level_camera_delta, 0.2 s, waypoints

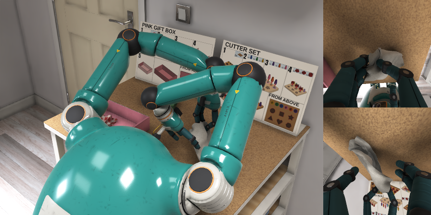R 89 770 1024, 50 84 20, -58 15 80, 85, tips 0 -52 145, 12 50 147, -12 50 147. L 160 760 1089, -6 100 -5, 66 0 -75, 0, tips 0 6 142, 12 -9 145, -12 -9 145. Base. Camera 897, 0 53 85, 100 0 0

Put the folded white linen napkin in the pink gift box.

R517501510494506494501t500500500i500500500m500500500 L500500500t500490495i500509496m500510496 B500501500
